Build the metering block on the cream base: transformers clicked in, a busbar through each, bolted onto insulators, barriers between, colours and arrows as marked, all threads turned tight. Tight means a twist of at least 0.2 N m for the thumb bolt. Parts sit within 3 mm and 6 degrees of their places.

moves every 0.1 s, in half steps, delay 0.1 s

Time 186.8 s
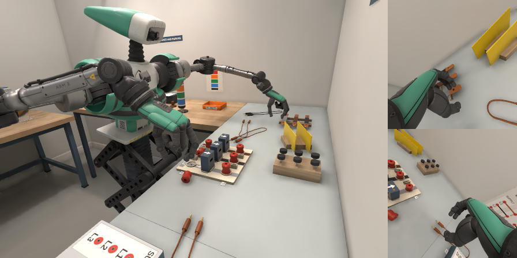C521 R492553360500600500599500487038t515520624i523573626m506574625r490540566l479539560e386522363 L611586523499600499407500538039t515480624i524426625m506426625r490460566l479461559e521520579

L570508560500512500500
L550508543501510499500
L525504523
L509502508
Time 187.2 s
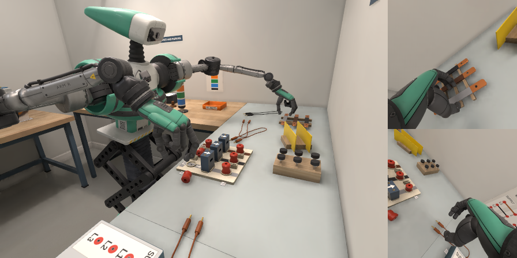C521 R492553360500600500599500487038t515520624i523573626m506574625r490540566l479539560e386522363 L626588536499600499411500546039t515480624i524426625m506426625r490460566l479461559e528521571

hold
hold
L497516500t500498500i500503500m500502500
L497532500i500501500m500501500
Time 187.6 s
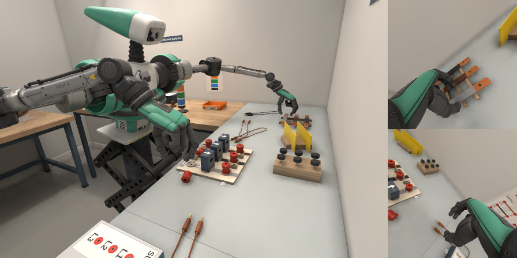C521 R492553360500600500599500487038t515520624i523573626m506574625r490540566l479539560e386522363 L628588537500600500412500547039t515480624i524426625m506426625r490460566l479461559e528522570

L496542502t501493499i499504499m500503499r500500499l500499499
L497536500t500497500i500503500m500503500r500500501l500499500
L497522500t500496500i500503500m500502500r501500500
Lt500501501i500500501r500500501
